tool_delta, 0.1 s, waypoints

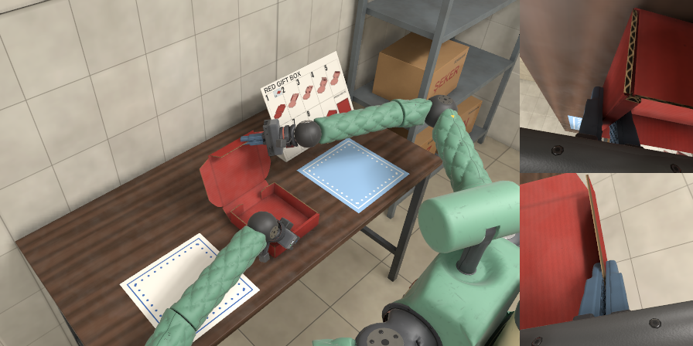R -54 975 1223, -98 19 9, -18 -97 19, 2. L 101 1183 983, 47 77 44, -69 0 72, 9. Base. Camera 1214, 0 68 74, 100 0 0

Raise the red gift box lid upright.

R500503500510500508498 L500500500501500499491 B500500500
